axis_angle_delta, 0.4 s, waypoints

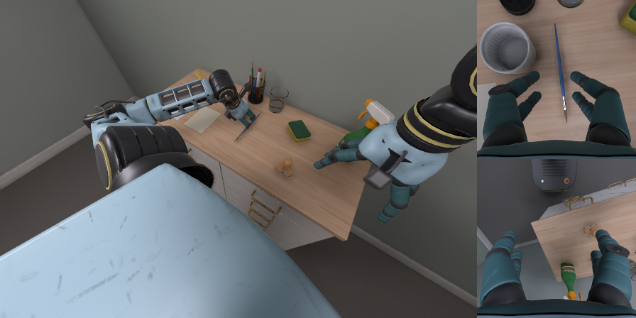R 348 20 262, 0 0 -100, 0 100 0, 112, tips 19 -66 131, 19 66 131, -19 66 131, -19 -66 131. L 429 439 64, 45 9 -89, 16 -99 -2, 44, tips 19 28 131, 19 -32 131, -19 -33 131, -19 35 132. Camera 97 56 544, 34 42 -84, 78 -63 0

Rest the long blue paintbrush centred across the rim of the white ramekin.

right position: 0.0 0.1 0.0; rotation: -0.54 -0.84 0.05 0.1
left position: 0.1 -0.2 -0.5; rotation: 0.19 -0.97 0.14 19.5; gripper: 2.2; thumb: 0.0 -1.1 0.0; index: 0.0 1.2 0.0; middle: 0.0 1.3 0.0; ring: 0.0 -1.6 0.0
